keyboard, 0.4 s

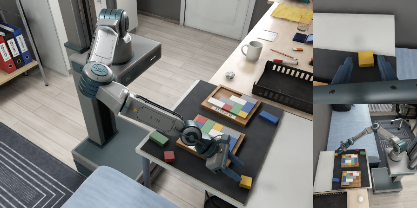R 281 780 521, 77 58 -27, -34 1 -94, 49. Base. Camera 852, 0 67 74, 100 0 0

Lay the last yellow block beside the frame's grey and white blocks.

> d8 f4 s4
